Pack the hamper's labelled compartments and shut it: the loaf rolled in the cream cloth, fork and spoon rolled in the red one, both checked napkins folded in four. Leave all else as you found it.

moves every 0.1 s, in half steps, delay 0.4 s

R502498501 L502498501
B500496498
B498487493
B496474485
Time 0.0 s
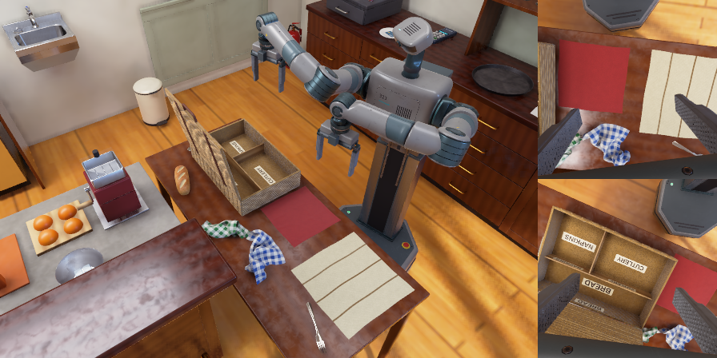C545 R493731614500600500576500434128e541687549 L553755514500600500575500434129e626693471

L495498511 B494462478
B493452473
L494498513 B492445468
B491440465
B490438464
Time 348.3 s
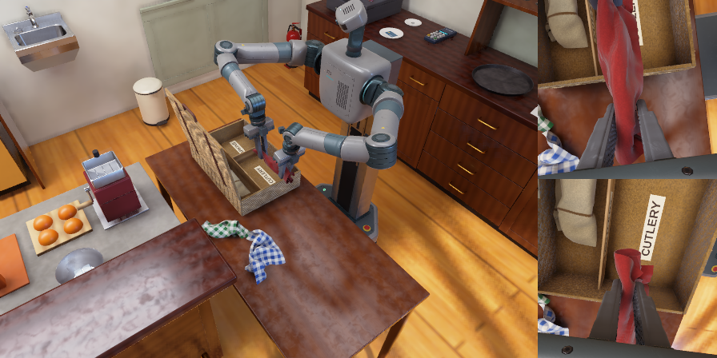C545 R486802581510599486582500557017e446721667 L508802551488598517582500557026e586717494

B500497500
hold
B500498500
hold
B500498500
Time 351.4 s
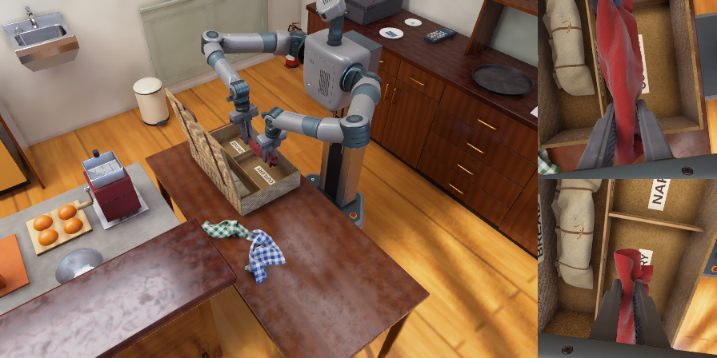C545 R469802606510599486582500558017e429720692 L491802577488598517582500557026e569717519

R488546499493502510500 L488546499493502510500
R488548499490500510500 L488548499493500510500
R489548498490502510500 L490548500492500512500
R491550499490502510500 L491548499492500512500
R494550498492502512500 L494550498492500512500e490528500
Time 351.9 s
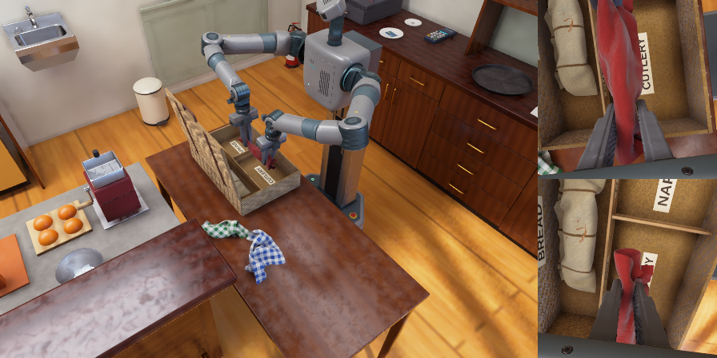C545 R467807606507598484582504557017e428723692 L490807576485598515582504557026e568719519

R494550498492500512500 L494550498492500512500
R495550497492500512500 L497550498492500512500
R497550498491500513500e500530493 L496550499491500513500
R497550498491500513500 L497550498491500513500
R496548499491500513500 L496548499491500513500
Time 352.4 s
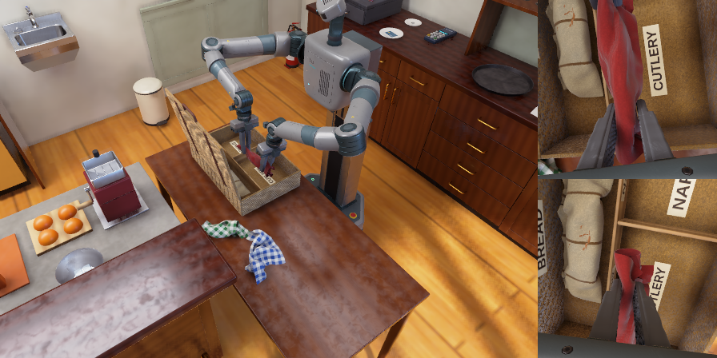C545 R465818605499598478582514556017e427729692 L487818575477597510582514556026e566726519

R497548498491502513500 L498548499492500512500
R498548499491502513500 L497548501492500512500
R502548501490500510500 L500548500492500512500e500542500
R505548503490500510500 L502548504492502512500
R509546508490500510500 L509546508492502512500
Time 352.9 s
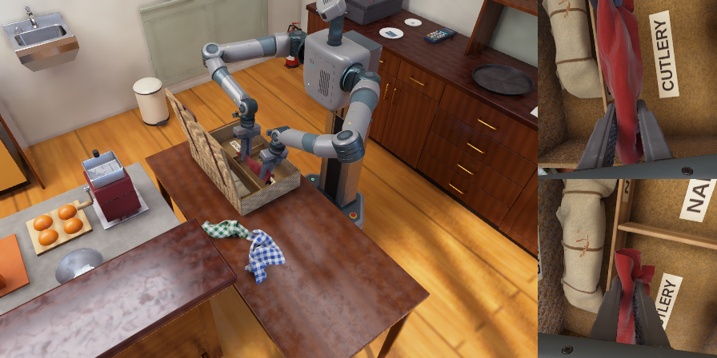C545 R464829604490596472580524555017e428736691 L486829574469595503580524555026e565734519

R512544511493500510500 L514542512493500510500
R516534511 L518532512
R516524511 L516522511
L512512508501500503500
L505504506
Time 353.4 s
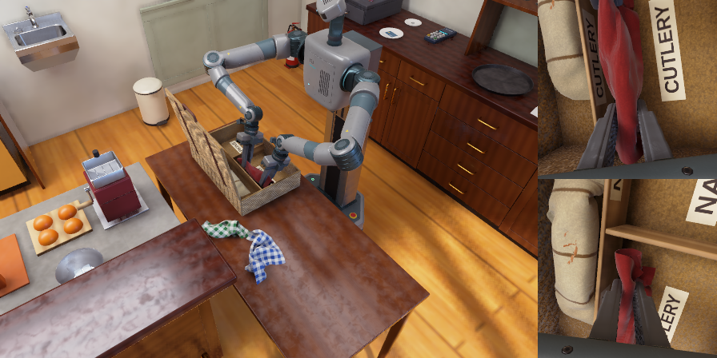C545 R464840604482592466577534553017e428746690 L486840574461592498578534553026e565744519

hold
hold
R503502502 L502500504
R505506503500500500506 L504504505498500499507
R507506505 L505502506
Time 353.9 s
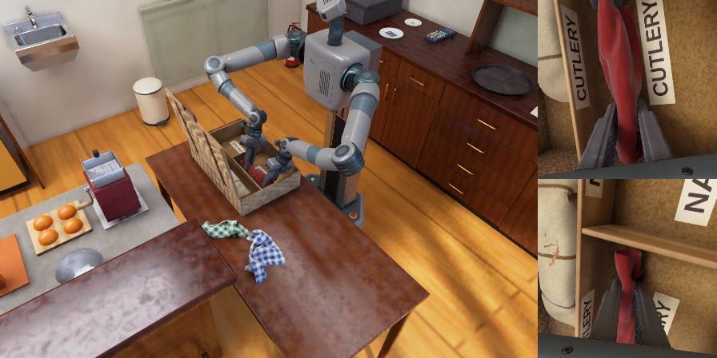C545 R466845606480591465576537553017e429752690 L489845576458591497576537553026e567750519

R505502506500500500510 L508500506500500500517
R505498506 L508494506
R500504500 L499498502500500500500
R500498500
L494498498
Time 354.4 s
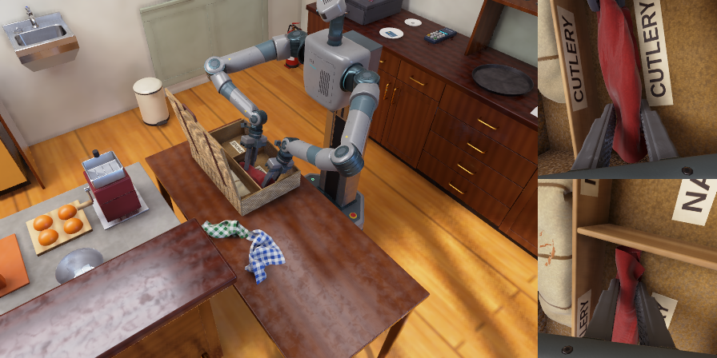C545 R467846606480591465576537553032e429752689 L489845577458591496576538552042e566751519

hold
hold
hold
R505488506500500500511 L507488505500500500513
R511476512501500498514 L515476510501500498515
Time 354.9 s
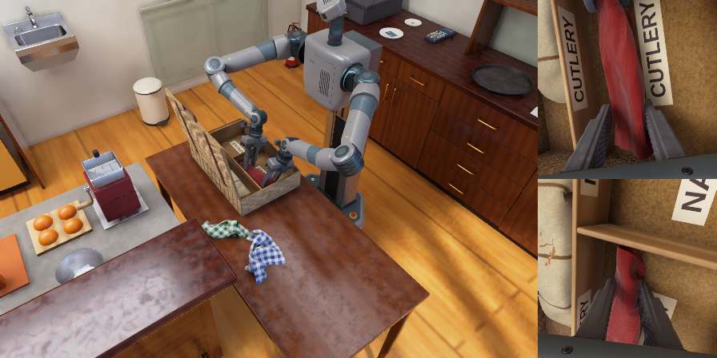C545 R467846606480591465576537553033e429752689 L489846577458591496577537553043e567751519

R517462517503500495500 L524462514502500497500
R520452521505500493503 L529452515503500495500
R518442522505500493500 L530442513505500493500e506450495
R516438523506500492508 L526438508506500492508e510444492
R512436521507500490500 L521436505507500490500
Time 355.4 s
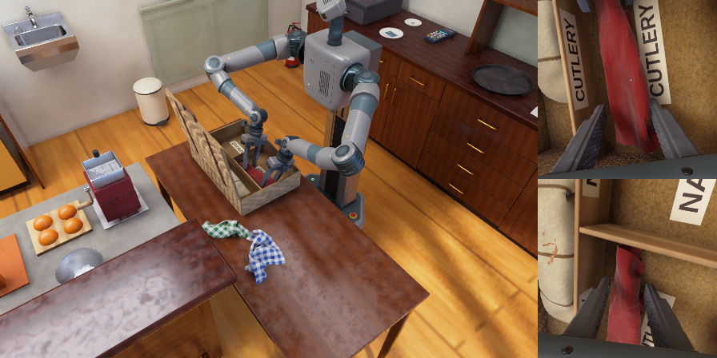C545 R467844607480592465577537553047e429751690 L490843577459591497577537553058e567750519

R508434520508500488508 L517436500509500487506
R505434518509500487500 L513436495507500486500
R502434518509500487507 L514436490509500484506
R501436520510500485500e497442522 L514434490509500487500e518440498
R499436519510500485507 L515434489509500487505
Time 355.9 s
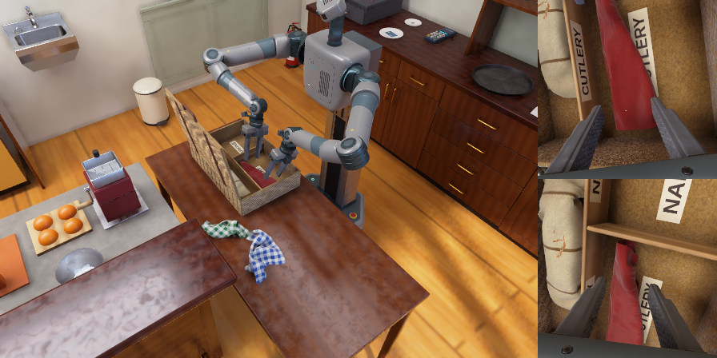C545 R471831611486594469579530554066e427743692 L496831579464593500579530554072e570740517

R498436520510500485500 L516436487509500487500
R498436520509500487508 L517436485509500487505
R498436520509500487500 L517438483509500487500
R496440519509500487503 L517438483509500487503
R497450518507500490500 L513448485508500488500
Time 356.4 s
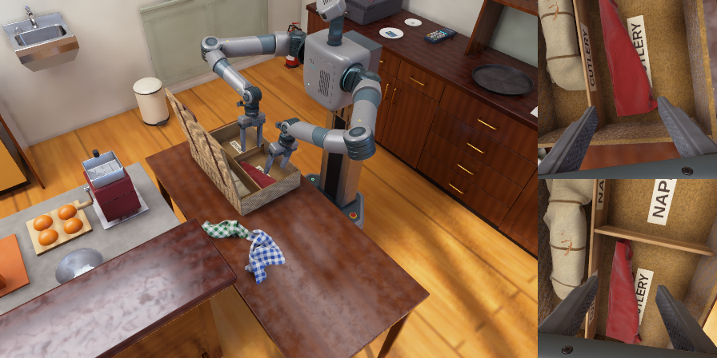C545 R471818615496597476581518556080e426730697 L498818577474596507581518556083e574728516

R495462514506500492500 L512460489506500492500
R499478509 L506476495503500495500e503486502
R499488504
L502496501
hold
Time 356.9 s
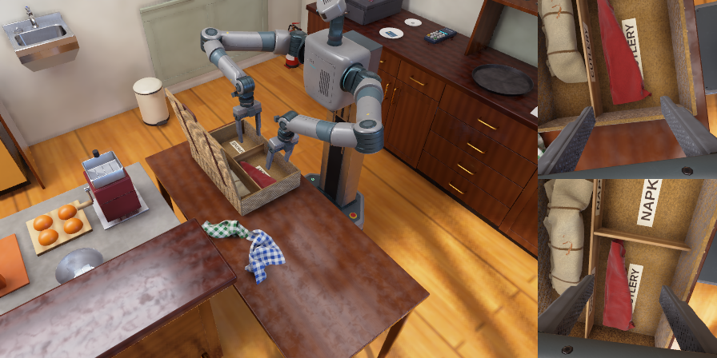C545 R470805619504598482582507557091e426722703 L502805573482598513582507556091e580720516

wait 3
L502500501
hold
hold
L502498501
hold
hold
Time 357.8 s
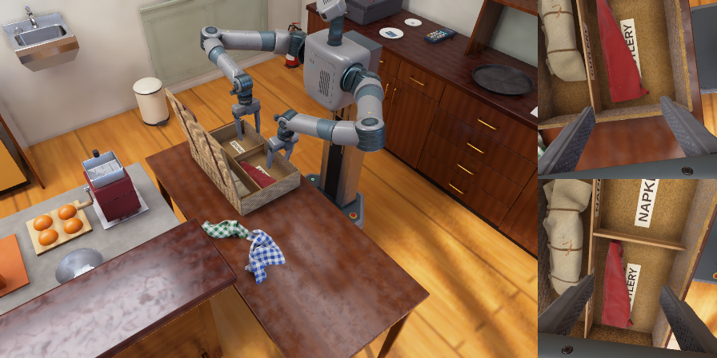C545 R469803619506598483582505557091e426721704 L502803572484598514582505557091e581718516

B500502500
B501508500
B503518500
B504527500
B505536499
B506544499
R506498499 B507551500
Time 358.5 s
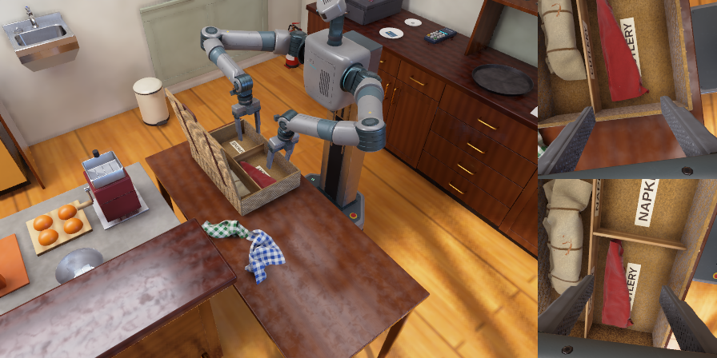C545 R470803618506598483582505557091e427721703 L502803571484598514582505557091e582718515

B508556500
B509560499
B509564499
B509567500
B509568500
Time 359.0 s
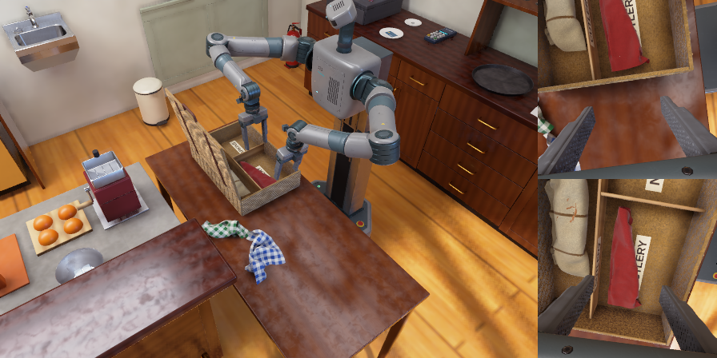C545 R479804599506598483582505557091e436721684 L512804552484598514582505557091e591718496

B510567499
B510566499
B509563500
B508559500
B507554499
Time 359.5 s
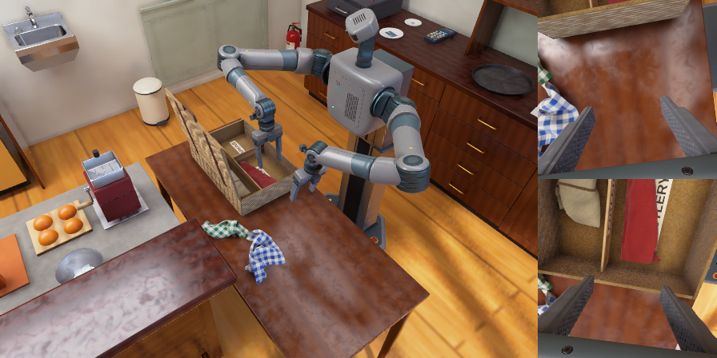C545 R495804568506598483582505557091e452721653 L528804520484598514582505556091e607718464

B507548499
B506540500
B505532500
B503524500
B502515500
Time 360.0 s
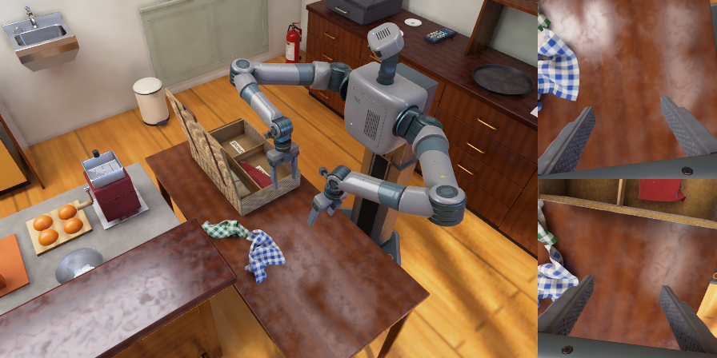C545 R511804537506598483582505556091e467721623 L543804489484598514583505556091e622718434

B501506500
hold
hold
R494500498500506500500 L494498501498508499500
R488500492503514499497 L489500495498516499497
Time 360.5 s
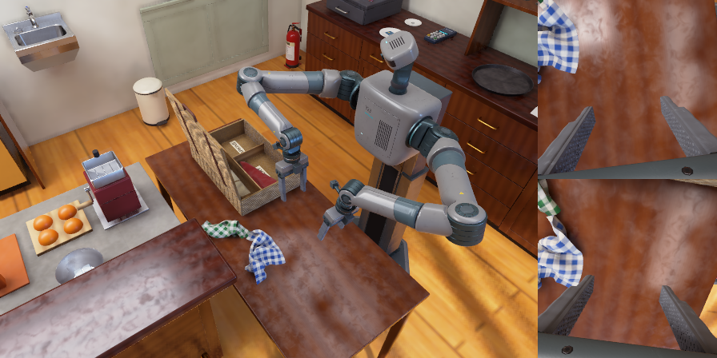C545 R518804523506598483583505556091e475721609 L550804475484598514583505556091e629718419

R479500488503526499500 L480500491497528498500
R470500487504532498500 L472500491495534497500
R465502488506536499500 L467500492495540497500
R461502486506538499497 L463502494495542497500
R461502486504538501500 L464502492492542497500
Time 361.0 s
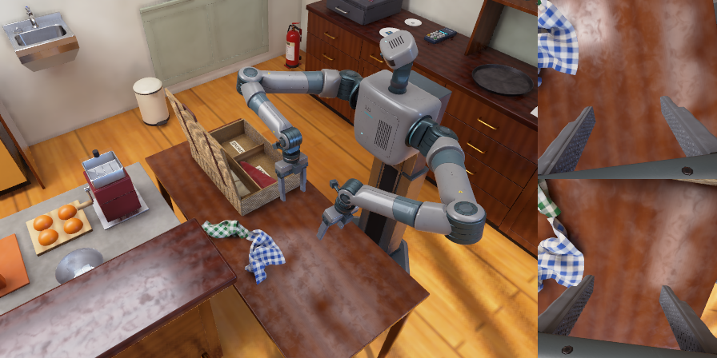C545 R517804523506598483584505554087e475721608 L549804475485598514585505553088e628718419

R463502484503538499500 L464502492492542497497
R463502484503538499500 L465502491492542497500e447498517
R461502486504538498500 L464502492495542497500e446500519
R461504486506538499500 L462504491495542497500
R460504484506540499497 L462504491495542497497
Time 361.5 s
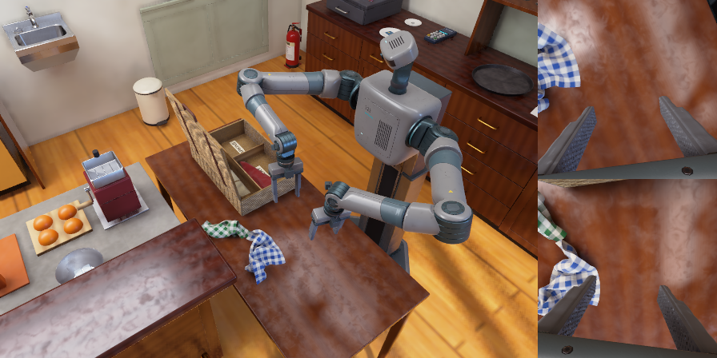C545 R510804519503599486594502533085e475721605 L543804473491599515595504530088e619719421

R461504483504540501500e505498475 L462504491494542498500
R461504483504538501500e505496479 L462502491492542497500
R460504484503538499500 L461502490493540500500
R460504484504540498500 L460502492493540500500
R460504484504542498500 L460504492494538501500
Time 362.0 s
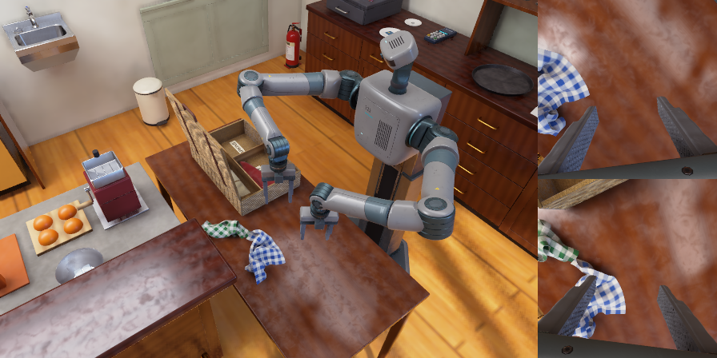C545 R501805515500599489600500502085e475721602 L534805470499599512600502495082e609719425

R460504484504542498500 L459506493496538502500
R458506483504542498500 L457508492495538504500
R459506482504542498500 L457508492495538504500
R459508482504542498500 L457506492495538504500
R458508483503542499500 L457506492495538504500
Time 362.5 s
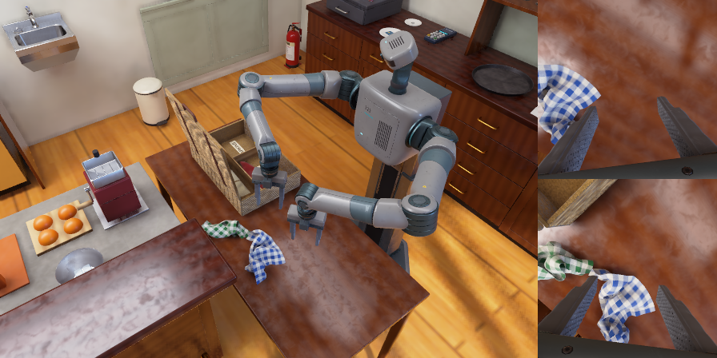C545 R492807511499600492596499473082e476721598 L525806468502600507594500465082e599720429

R458508483503542499500e507508468 L456508494495538504500e459510525
R458508483503542499500e508506467 L456508494495536504500e461510524
R456508482504542498500 L455508495496536502500e460512526
R458508483504542498500 L456508494496536502500e460516526
R464506485503534499500 L463508497496532502500
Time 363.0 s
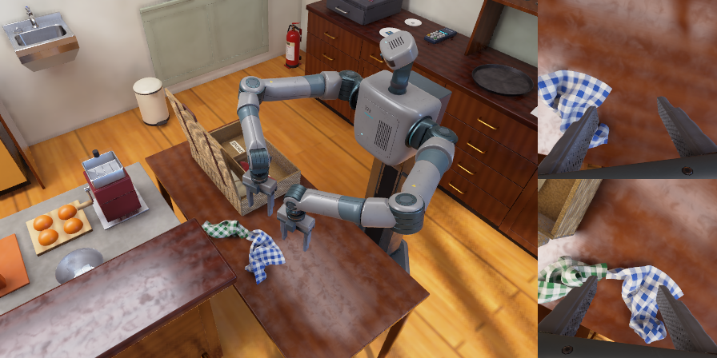C545 R482809507499600496583498444082e477724593 L515808466502600504580501440082e591722433

R474504489503526499500 L473506496498524503500
R486502495502516501500 L486502500
hold
L500498500499502502500
L502498501
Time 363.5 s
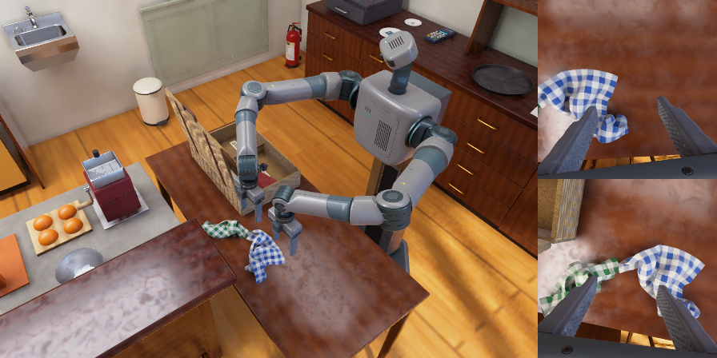C545 R473811503500600499562499422082e479725587 L505810464501600500561500421082e584724437

hold
hold
hold
R502498501
R503496499
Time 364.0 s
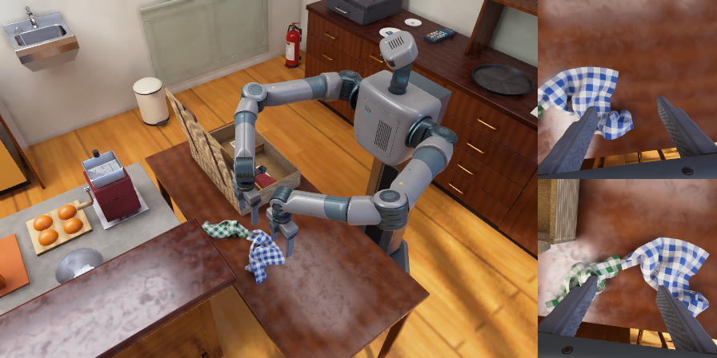C545 R471811503500600500556500417082e479725586 L503811464500600500556500417082e583725438

hold
L503498499
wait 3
R510490514501506498496 L504512515500506500492
R518482530501514498491 L508528527500512500479
R528472551501524496500 L509550543500522500500
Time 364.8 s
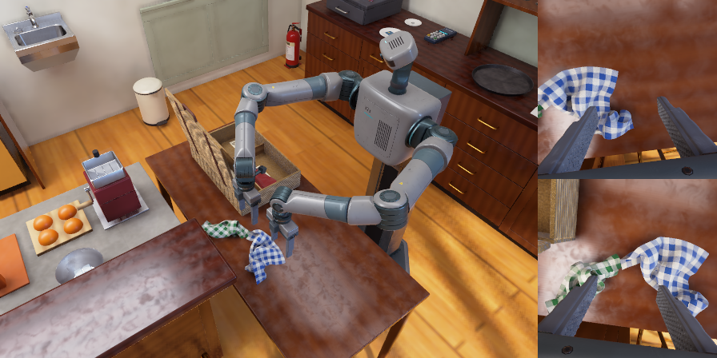C545 R471811502500600500556500417082e480725586 L503811464500600500556500417082e583725438

R537464567501530496495 L508566552500528500486
R541460574502536494500 L509578555500534500500
R544460577503538495496e489468565 L509586550500536500492
R545464575503540492500e491470562 L508590537500534500500
R545466572504542491497 L508592527500528500496
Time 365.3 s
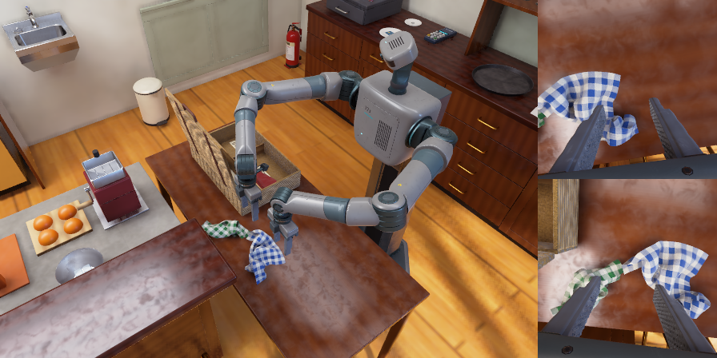C545 R473809506501600500551500414073e478724590 L504815467500600500551500414061e582727438

R544472567502542489500 L506592519500522500500
R540476562504540488500 L504588512500516500500
R531482546502532489500 L503576507
R521486529503522492500 L502558504
L503534502
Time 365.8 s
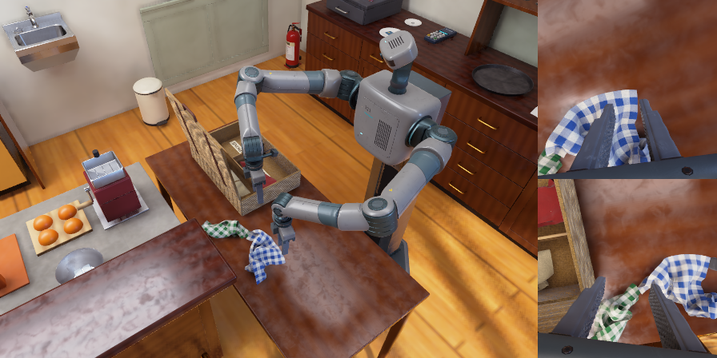C545 R482801522505600500525499403061e476717605 L506834477501600500529500404035e578738441

hold
hold
L503498499
hold
hold
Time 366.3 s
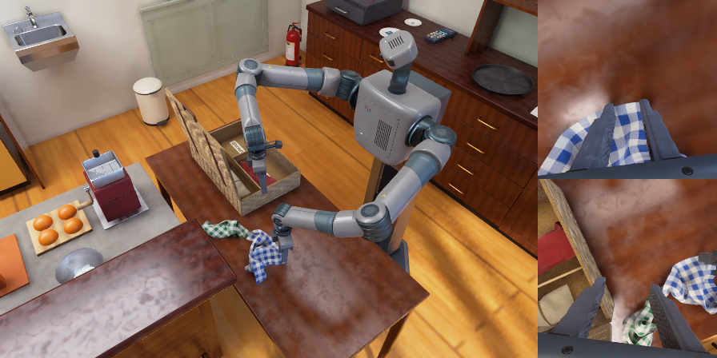C545 R488798531512599500503500400061e475715614 L506849478501600500522500402035e576748444

L502498501
L502502501
L502504501
L503506499
L503506499
L503506499
L503506499
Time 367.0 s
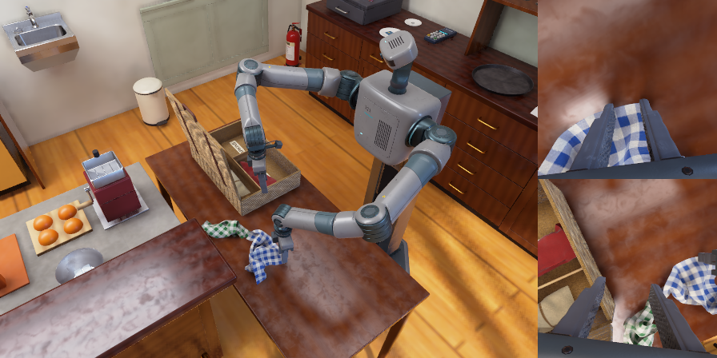C545 R488798531512599500503500400061e475715614 L506850478501600500522500403035e576748444

hold
L503506499500500500494
L503504499
hold
hold
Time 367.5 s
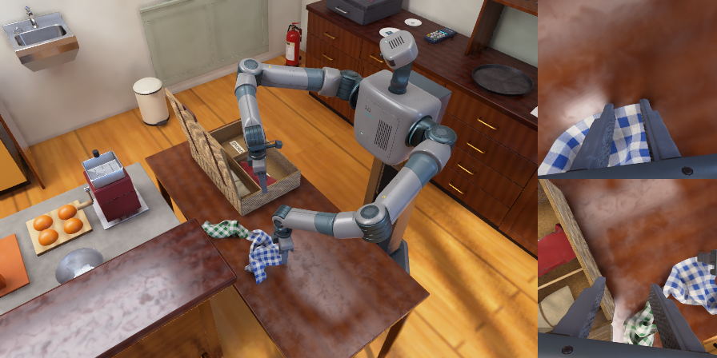C545 R488798531512599500503500400061e475715614 L506851478500600500522500402035e576749444

L503504499500500500494
hold
L504502501
hold
L503504499500500500495
hold
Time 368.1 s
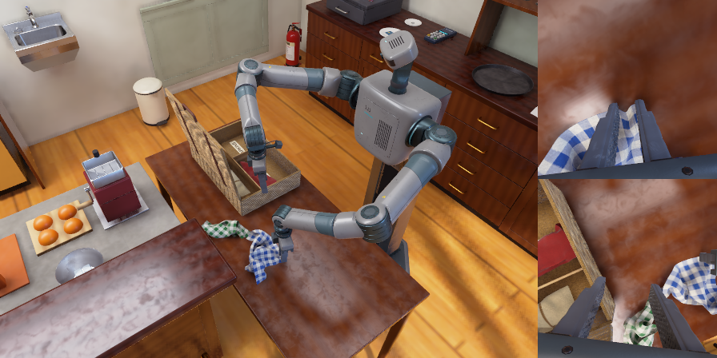C545 R488798531512599500503500400061e475715614 L506851478500600500522500402023e576749444

L503502499500500500497
hold
L504504501498500499497
hold
L504504501500500500497
L504502501500500500494
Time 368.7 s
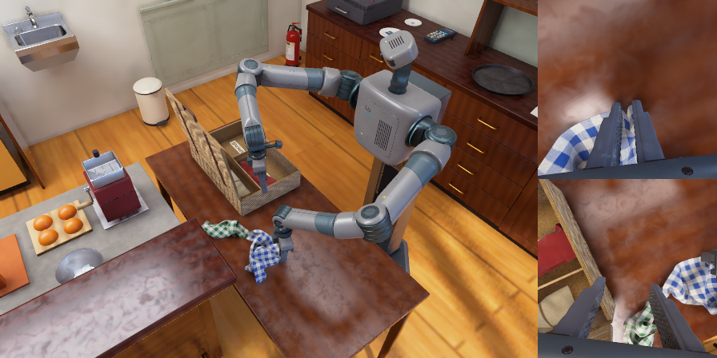C545 R488798531512599500503500400061e475715614 L506851478500600500522500402015e576749444

hold
L503504499500500500505
L503504499501500498495
hold
hold
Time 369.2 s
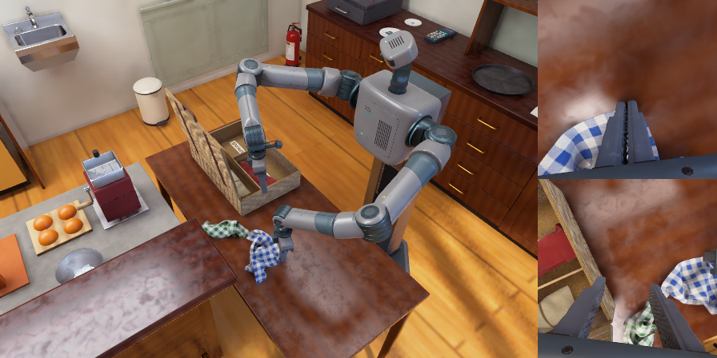C545 R488798531512599500503500400061e475715614 L506851478500600500522500402004e576749444

hold
hold
hold
hold
hold
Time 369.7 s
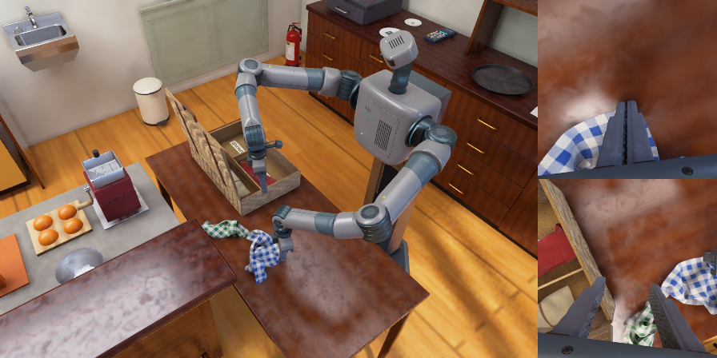C545 R488798531512599500503500400061e475715614 L506851478500600500522500402002e576749444

R505496511498506496497 L506488499
R509492523498514492495 L507470497500498500500
R510486538499524487500 L507446497
R514482551499530484496 L507426500500496500500
R514482553497534483500 L509416501
R514484551496534481500e502506572 L511412502498496499500
R511486544496534481500e503510570 L511414502500496500500
R510488538495532479496e503518566 L509414504500494500500
R512488532491530477500e505522567 L511414505500492500500
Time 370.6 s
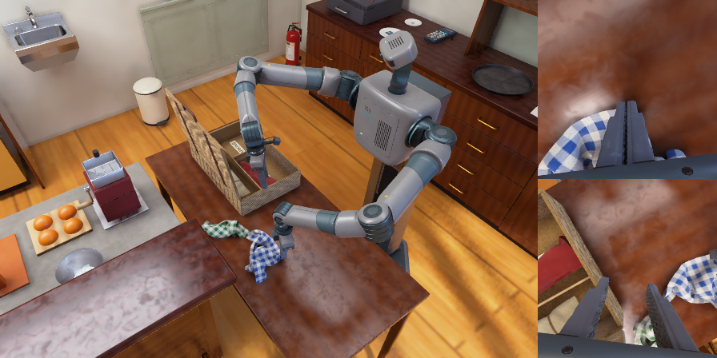C545 R489796536518598498491499400052e475716622 L506844478500600500523500403002e578745442

R511490530489528478500 L512414508500492500500
R511490527487528476500 L514414512501490498500
R509492526487526476497 L515416513501490498500
R507492522485526475500 L519418515501490498500
R506490519487526476500 L517418517500490500500e505448503
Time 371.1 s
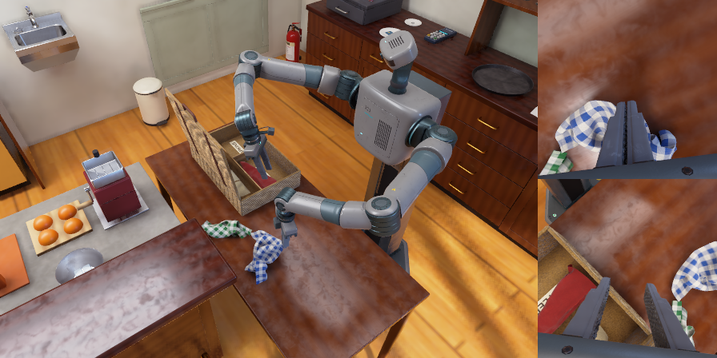C545 R491793545531594488467499406048e475718638 L508826478500600500527500404002e580734440

R507490517487526476500 L519416518500490500500
R509490516486526478497 L519416518500490500500
R508492513484526477500 L522418520500490500500
R508492510484526477500 L522418520500490500500
R507492507484524477500 L521418522500492500500
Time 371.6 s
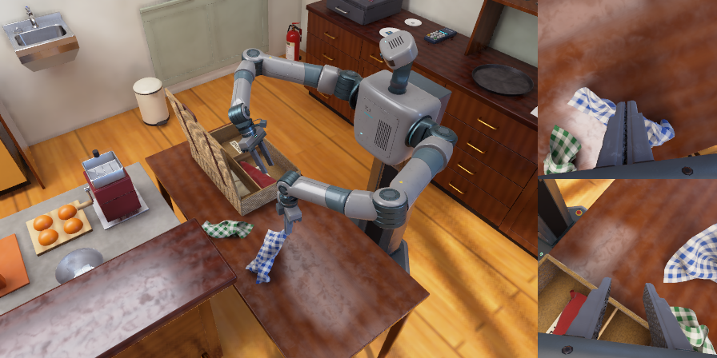C545 R492792551543586471449497414045e478724653 L511808481500600500534500406002e583723439

R508492506484522477497 L521420522501492498500
R508492506483518479500 L520420524501492498500
R508492506482514480500 L523422526501490498500e506452512
R509492504478510482500 L523422530500490500500
R508494503478508482497 L522422532500490500500
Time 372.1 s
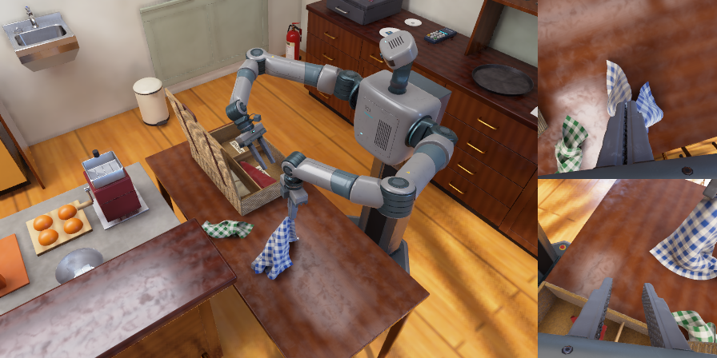C545 R493790554549574454433498426042e482730666 L514790486500600500540500408002e585712439

R508496503478508482500 L522422535500492500500
R508496503480508484500 L521424536500492500500
R508496503480508484500 L523426538500492500500
R506496502480508484497 L523428540500492500500e500454524
R506496502480508484500 L524428543500492500500e501450527
